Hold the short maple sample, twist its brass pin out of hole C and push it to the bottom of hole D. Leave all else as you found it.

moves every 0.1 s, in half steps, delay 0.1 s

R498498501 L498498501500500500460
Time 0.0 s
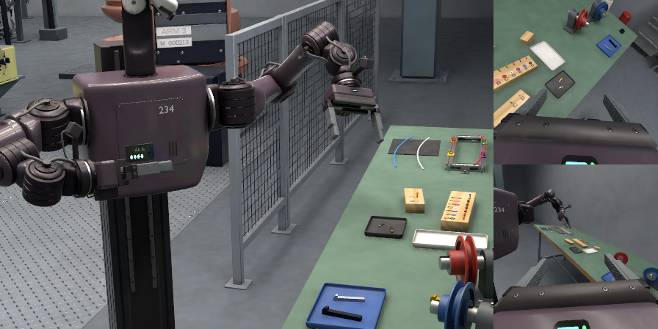C516 R454608621582507557556471422110e339614641 L560620710511573433410479462110e517605811

L504502507500502500500
L513506518501506497500
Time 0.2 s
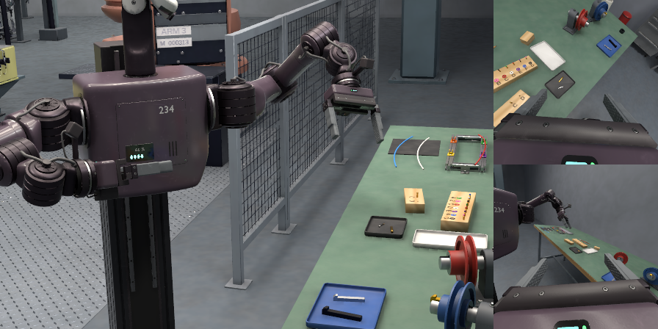C516 R454608620582507557556471422110e339614641 L561620710511573433410479462110e517605811

L529512534500510496500
L545522551501516493500
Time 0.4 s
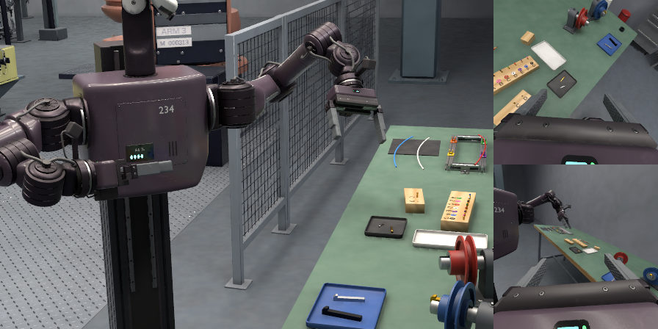C516 R454608620582507557556471422110e339614641 L562621711511573433409480464110e516605812

L555528561500522491500
R499500503 L559532563500522491500
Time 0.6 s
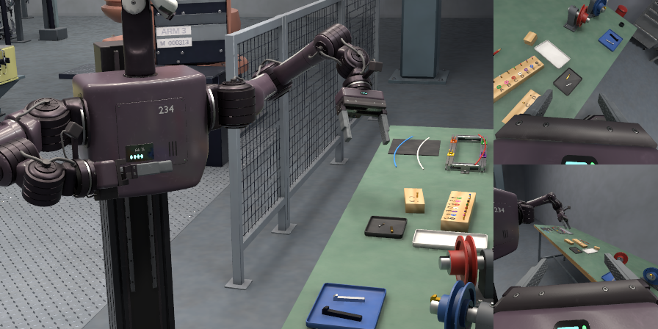C516 R454608620582507557556471422110e339614641 L568624718507573432406483472081e513604813

L560536565501522490500
L559540563501524490500e517466490
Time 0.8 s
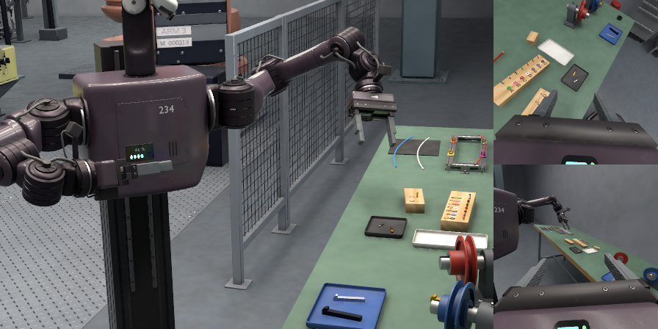C516 R454608621582507557556471422110e339614641 L573627723505572431404485478070e512601813

L559544561501524490500e529468486
L559548556501522490500
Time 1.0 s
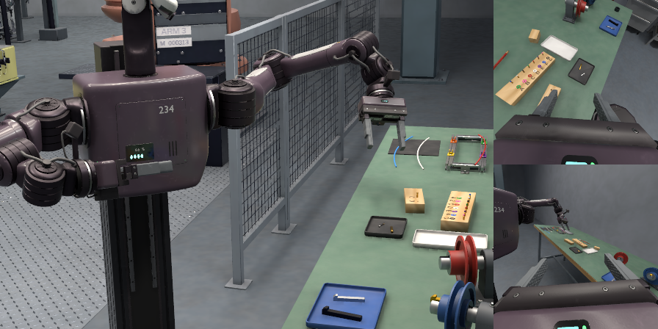C516 R454608621582507557556471422110e339614641 L582632732500573431401490489070e514597812

L555554549503522489500
L551560542503522489500
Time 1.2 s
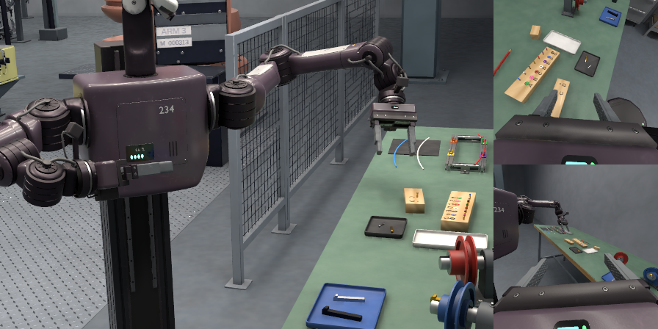C516 R455608621582507557556471422110e339614641 L587637736497573431400492496070e518593810

L542560529502520492500
L532554516501516493500
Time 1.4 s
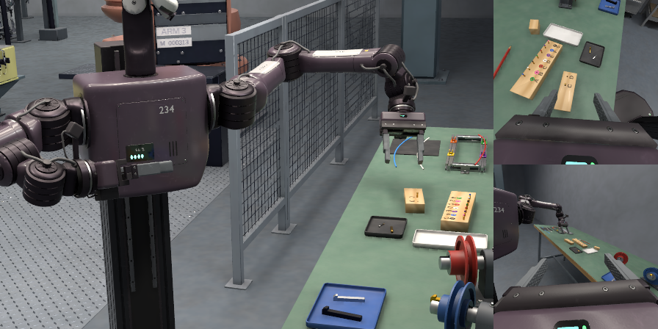C516 R455608621582507557556471422110e339614641 L593643741494574433400496504070e523590807

L517542506502512495500
L508528502501506497500
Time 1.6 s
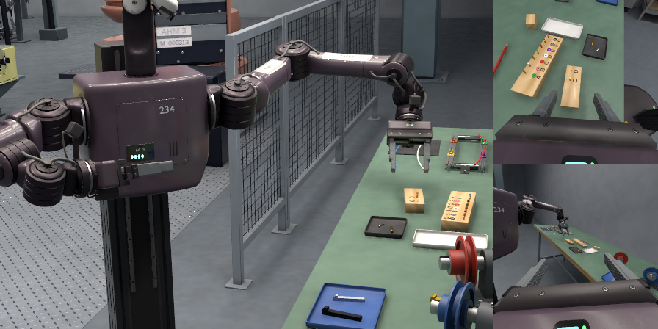C516 R455608621582507557556471422110e339614641 L597650743491574433401498511070e527589804

L502512499501502497500
L498502501
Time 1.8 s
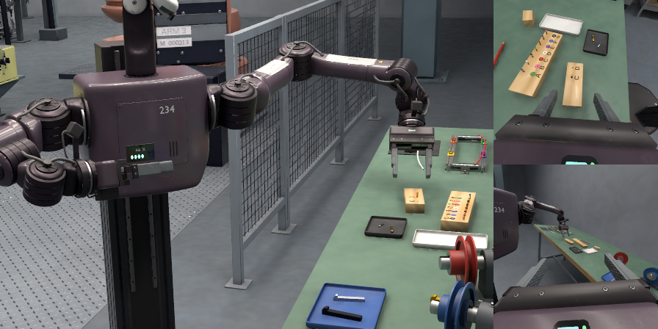C516 R455608621582507557556471422110e339614641 L598654743490574434401499514070e529589803

hold
hold
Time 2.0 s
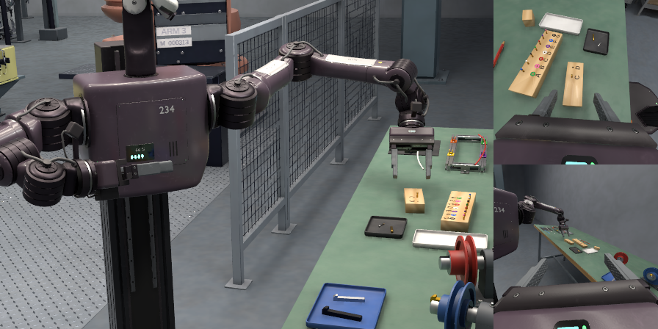C516 R455608621582507557556471422110e339614641 L598654743490574434401500514070e529589803

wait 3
L497496502
hold
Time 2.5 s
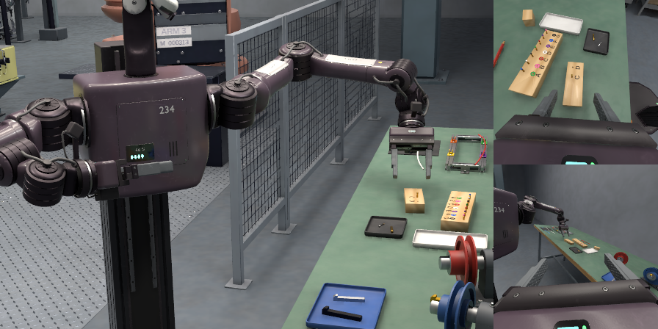C516 R455608621582507557556471422110e339614641 L598654743491575434401500514070e529589803

hold
L497498499
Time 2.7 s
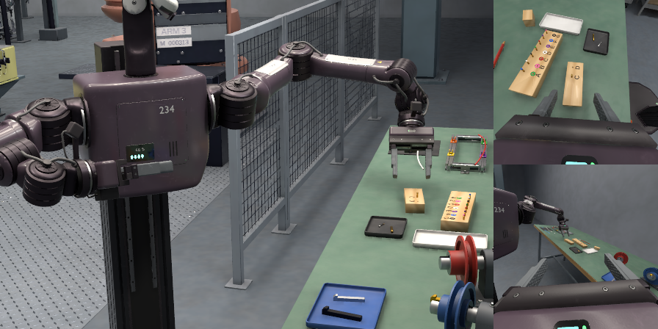C516 R455608621582507557556471422110e339614641 L598654743491574434401500514070e529589803

L497506495
L498514488
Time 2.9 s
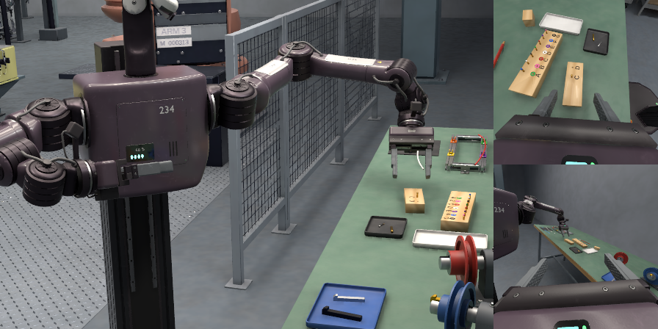C516 R455608621582507557556471422110e339614641 L598654743491575434401500514070e529589803

L499526482
L500534479500502500488e514524497
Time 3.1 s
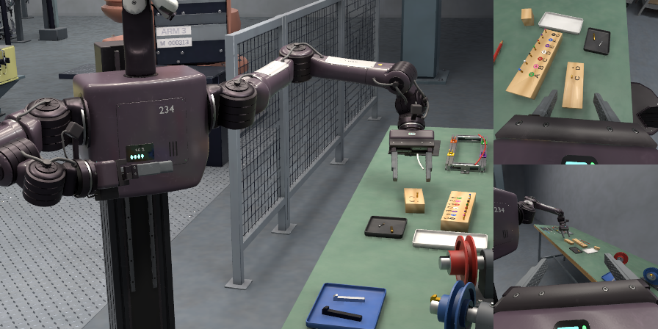C516 R455608621582507557556471422110e339614641 L598656741491575434401500514070e529590803

L501536481
L500532488
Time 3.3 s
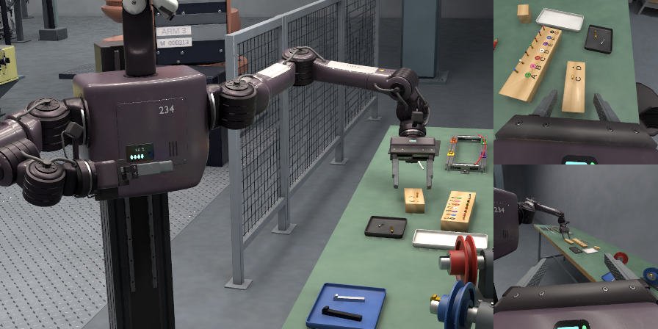C516 R455608621582507557556471422110e339614641 L598659739490574434401500515070e531592803

R497498502 L497522495
L497512499
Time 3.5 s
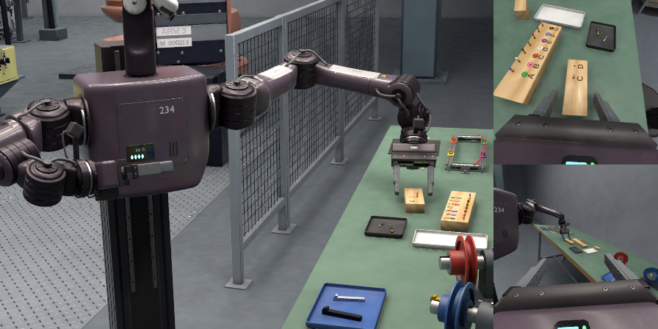C516 R455608621582507557556471422110e339614641 L599663738490574434401500515070e532594802

L498504501
hold
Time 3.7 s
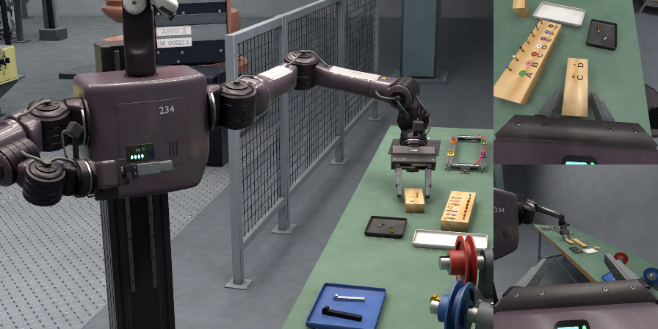C516 R455608621582507557556471422110e339614641 L599665737490574434401500515058e532595802

hold
L498498501500498500460
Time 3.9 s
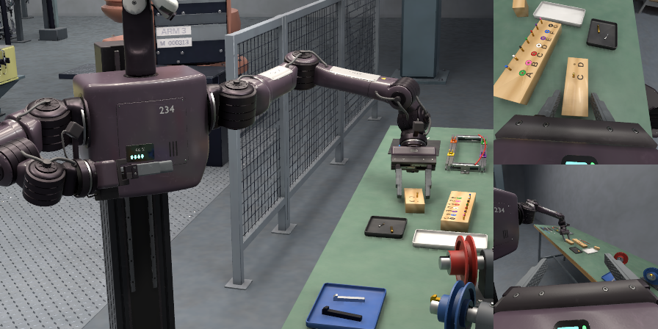C516 R455608621582507557556471422110e339614641 L599665737490575434401500515058e532595802

L497498502500498500460
L496498500499500498460
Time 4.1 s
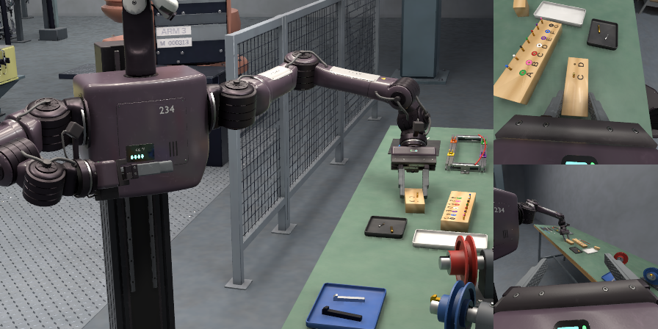C516 R455608621582507557556471422110e339614641 L599665737490575434401500514045e532595802

L497498499499500498490
L498496501500500500490
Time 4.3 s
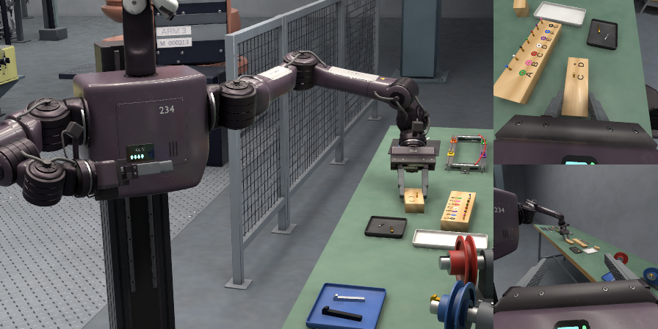C516 R455608621582507557556471422110e339614641 L599665737491574434401500514044e532595803

L498490501500500500490
L498482501
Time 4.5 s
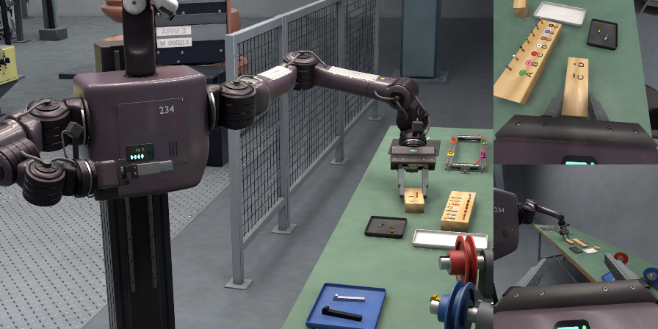C516 R455608621582507557556471422110e339614641 L599665737491575434401500514044e532595803

L495468498
L493458495
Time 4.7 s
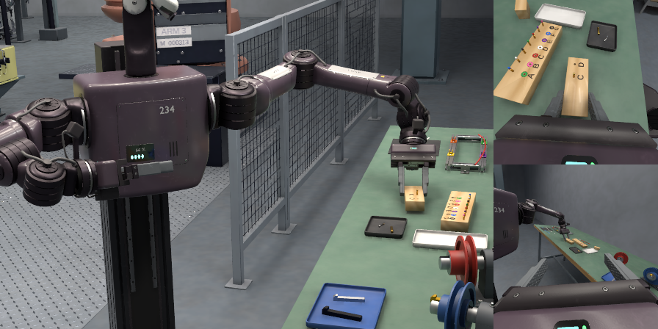C516 R455608621582507557556471422110e339614641 L599663737491575434401500514044e531594803

L491460491
L490472490
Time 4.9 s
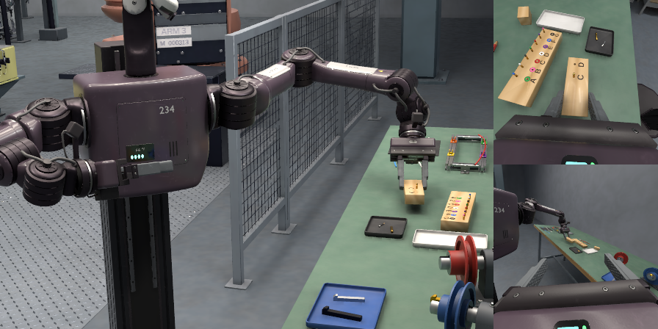C516 R455608621582507557556471422110e339614641 L598658736491575434401500514044e531593803

L493484492
hold
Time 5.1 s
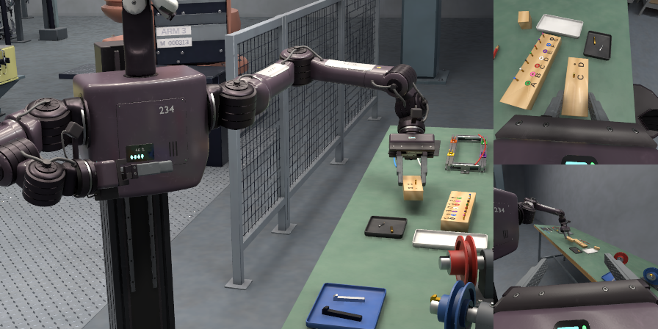C516 R454608621582507557556471422110e339614641 L597656735491575434401500514044e530592803

hold
hold
R509502504499502503460 L490496490498502501500e503510501
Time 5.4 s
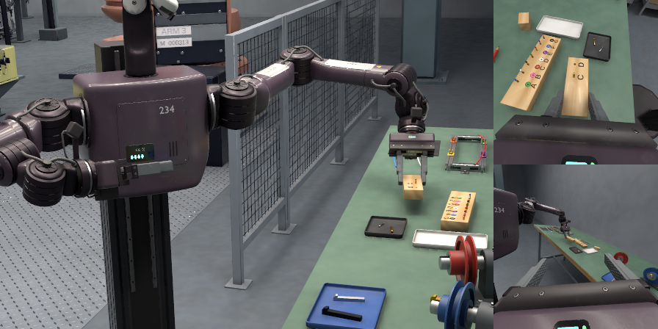C516 R455608621582507557556471422110e339614641 L597656735491575434401500514044e530592803

R522506506498502505460 L480494472e501516502
R544512509497504511460 L467492450500504500500e499516503
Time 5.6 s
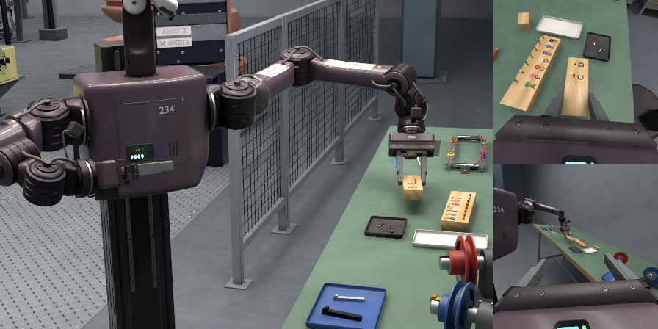C516 R456608621582508556556472422110e339614641 L597656734490574434401500515044e530593804

R561516511497506515500 L456488430500504500500e499518503
R571520513496508518500 L449488418500504500500e504524503
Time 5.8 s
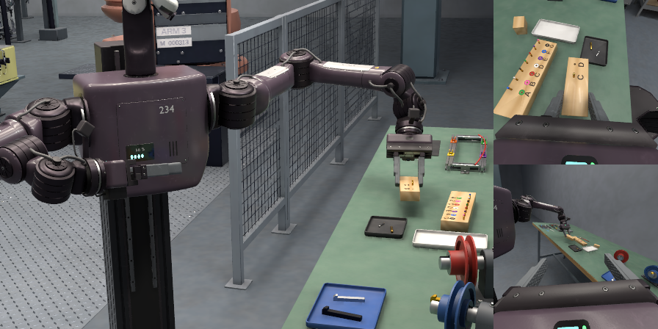C516 R460610622583511555556473422109e342614639 L593655729489574434401500516044e530595804

R572522514497510520460 L445488414499506498500
R573522516497510520460 L443488415497506499500
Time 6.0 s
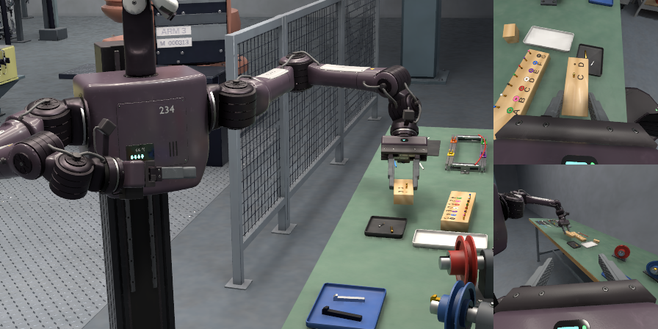C516 R468612623583518553556476420080e347613635 L588654720488575434401500517044e530597804

R573524516496510518460 L443488415498506501500
R573526516495508519469 L445490414500506500500
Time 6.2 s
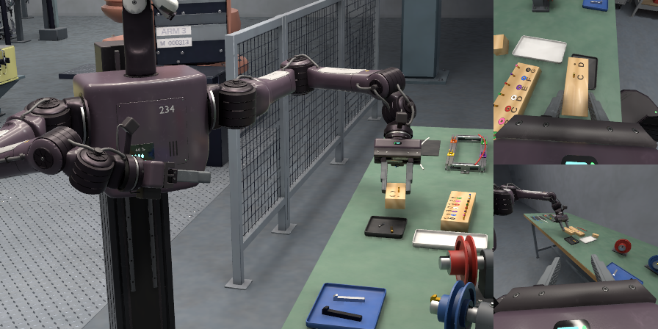C516 R477615624583524550555480419051e353612632 L582653710487574434402500520044e531599804

R572526514496508521500 L445492414500506500500e535516476
R572526514496510518500 L445492414498506501500e539516471
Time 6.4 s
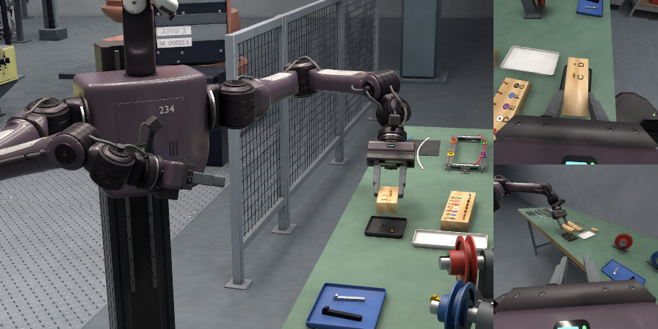C516 R485618626583531547554482417022e359611629 L576652701485575435402500522044e534600802

R571528515496510518500 L445492414498506501500e544514464
R569530516496508518500 L443494415499506498500
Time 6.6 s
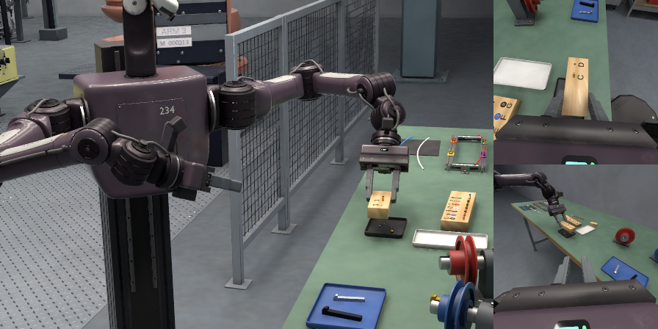C516 R494621627582538544552485416020e367610627 L570652691484574435403500524044e538602799

R569532516496508521500 L443498415499506498500
R569532516496510521500 L445500414498504501500
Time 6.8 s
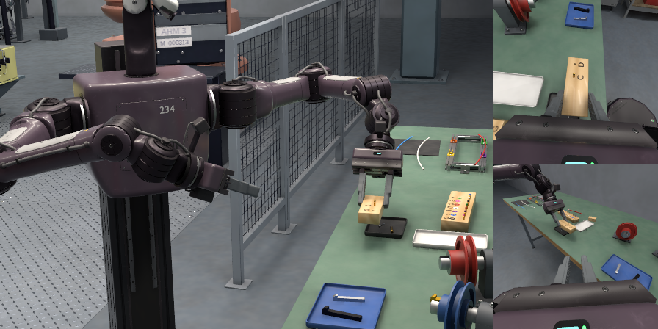C516 R502624629580544541551488415020e375608625 L564651681483574436403500526044e543603794

R569534516496510518500 L445502414498506501500
R566538516496508518500 L446506416
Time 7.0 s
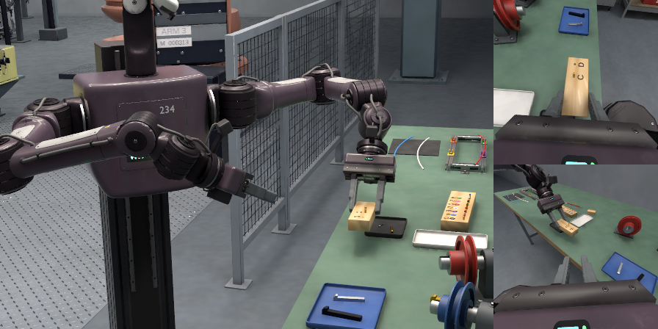C516 R510628631577551538549491413020e384606625 L558652672481574436404500528044e548603788

R564538517496508518500 L447512418499504498500
R562540516495510519500 L452524426499504498500
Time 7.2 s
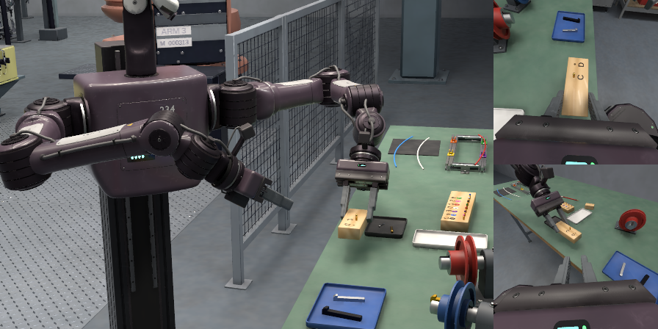C516 R518633632574557535547494412020e392604625 L553653662480574436405500530044e553603781

R562542516495510519500 L459534438
R560546517496508518500 L470538459
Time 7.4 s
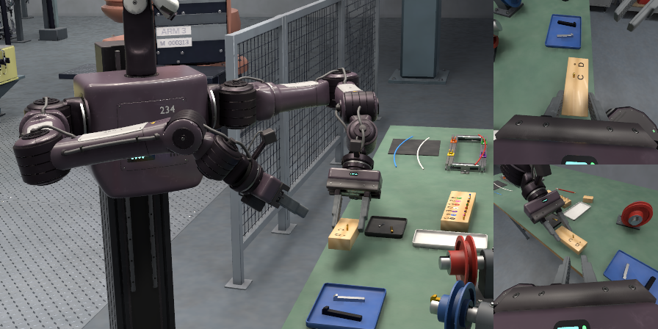C516 R525637634571563532544496410020e401602627 L547655653479574437405500531044e557603773

R553546516496508518500 L484538479
R542540513497508515500 L493530492
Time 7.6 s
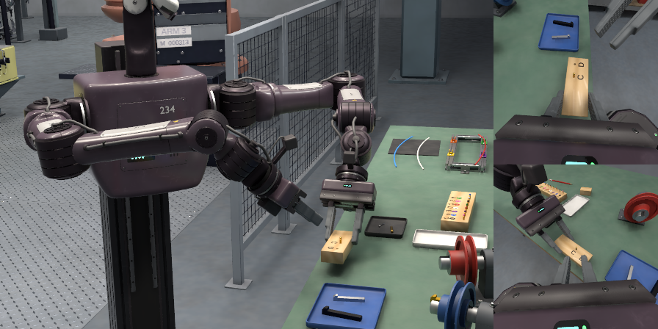C516 R532643635567568529542498409020e411600630 L544660648479574437405500532044e559604768

R532530512497506511500 L497520499500500500500
R518522508498504508500 L497514504503500498500
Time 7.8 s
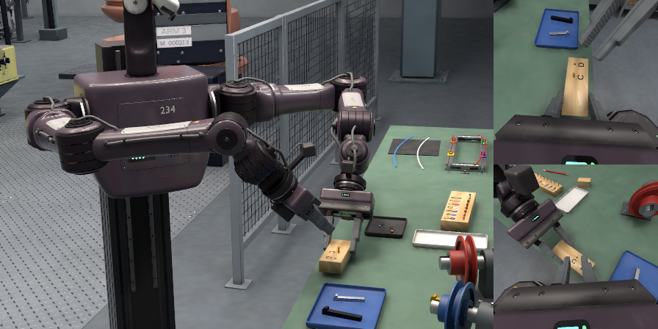C516 R538647637563573527539500408020e419599633 L543664647479574436405500531044e560604766

R509512504 L497512504506500499500
R503506501498502501500 L496510505506500499500
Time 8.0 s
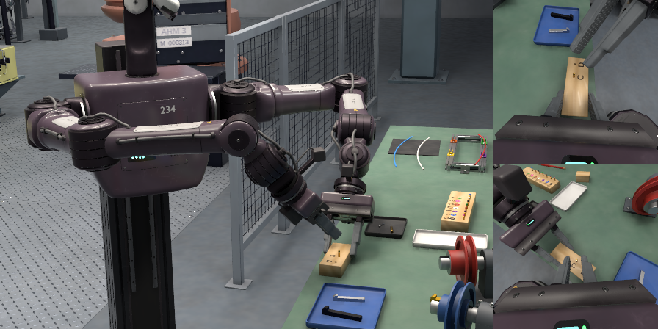C516 R540650638562575525538500408020e423599636 L543665647479575437405500531044e560604766

hold
hold
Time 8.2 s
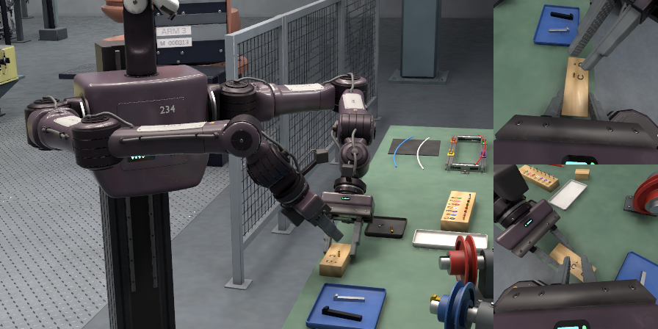C516 R541651638561575524537500407020e424599636 L543665647479575437405500531044e560604765

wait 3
R497498502
R495496503
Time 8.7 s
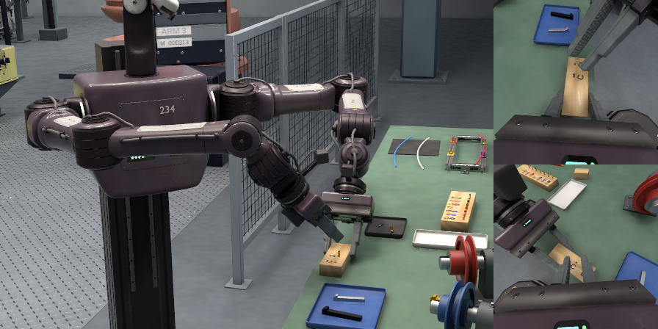C516 R541651638561576524537500407020e424599636 L543665647479575437405500531044e560604765

hold
hold
